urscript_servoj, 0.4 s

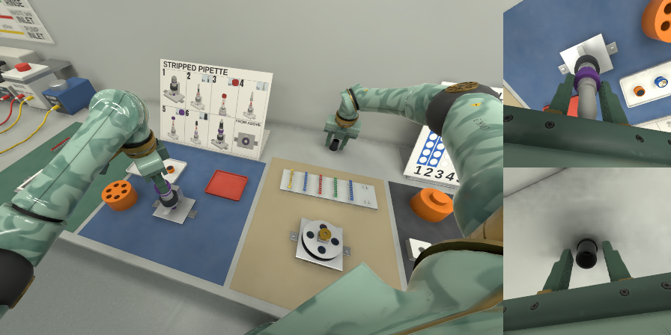R joints 88 60 -112 52 -100 67 -153, 515 -599 22, 9 -12 -99, -79 -61 0, 43. L joints 71 3 -55 73 106 -141 -153, 536 21 132, 0 0 -100, 99 14 0, 36. Torso joints 314. Base. Head -28 48. Camera 144 -37 546, 59 -31 -74, -47 -88 0
servoj([1.5405, 1.0478, -1.9490, 0.9119, -1.7412, 1.1744, -2.6769]) # right
rq_move(156) # right
servoj([1.2343, 0.0518, -0.9644, 1.2709, 1.8584, -2.4576, -2.6638]) # left
rq_move(171) # left
set_torso([0.314])
set_base([0.000, 0.000, 0.0000])
set_head([-0.4882, 0.8387])

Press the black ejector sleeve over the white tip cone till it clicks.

servoj([1.5428, 1.0462, -1.9493, 0.9112, -1.7422, 1.1774, -2.6771]) # right
rq_move(255) # right
servoj([1.2312, 0.0481, -0.9603, 1.2639, 1.8523, -2.4566, -2.6838]) # left
rq_move(194) # left
set_base([0.000, 0.000, 0.0001])
